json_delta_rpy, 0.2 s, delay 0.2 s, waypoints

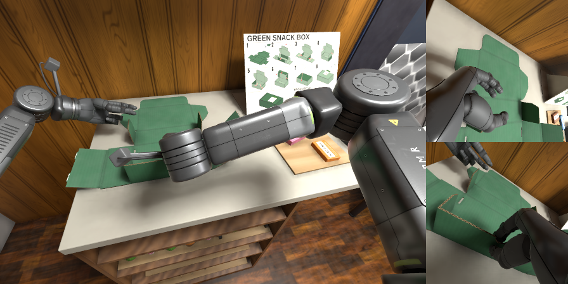R 497 -8 51, 15 11 -98, 99 -5 15, 0, tips 15 38 122, 21 50 124, 7 50 124, -10 43 57, -22 42 52. L 701 97 99, -14 -96 -22, -85 0 53, 35, tips 15 -22 124, 24 -71 126, 6 -72 125, -9 -40 66, -21 -40 59. Base. Head -14 34. Camera 161 -22 446, 69 -20 -69, -24 -97 4

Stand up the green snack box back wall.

{"right": {"position": {"x": 0.2, "y": 0.0, "z": -11.9}, "rotation": {"roll": -0.4, "pitch": 0.5, "yaw": -0.1}, "thumb": {"thumb_x": 3.1, "thumb_y": 26.6, "thumb_z": -12.4}, "index": {"index_x": -0.9, "index_y": -11.3, "index_z": -5.6}, "middle": {"middle_x": -2.5, "middle_y": -11.9, "middle_z": -6.4}, "ring": {"ring_x": 0.7, "ring_y": -0.7, "ring_z": 0.4}, "little": {"little_x": 0.9, "little_y": -1.0, "little_z": 0.6}}, "left": {"position": {"x": -8.5, "y": -13.3, "z": -35.0}, "rotation": {"roll": -0.1, "pitch": -0.6, "yaw": -0.3}, "thumb": {"thumb_x": 0.0, "thumb_y": 0.2, "thumb_z": 0.0}, "index": {"index_x": 0.0, "index_y": 0.1, "index_z": 0.0}, "middle": {"middle_x": 0.0, "middle_y": -0.1, "middle_z": 0.0}, "little": {"little_x": 0.9, "little_y": -0.1, "little_z": -0.9}}, "base": {"forward": -0.2, "left": -0.4, "turn_left": 0.0}, "head": {"pan": 0.6, "tilt": -0.2}}
